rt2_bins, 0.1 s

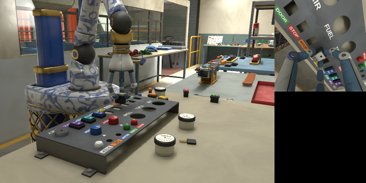R 390 -181 98, 0 0 -100, 53 -85 0, 27, tips 0 -22 146, 18 10 146, -19 11 146. Base. Camera 846 -897 322, -47 85 -24, 88 48 1

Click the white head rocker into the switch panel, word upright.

0 127 126 125 128 129 127 233 128 128 128 128 128 128 128 128 128 128 128 128
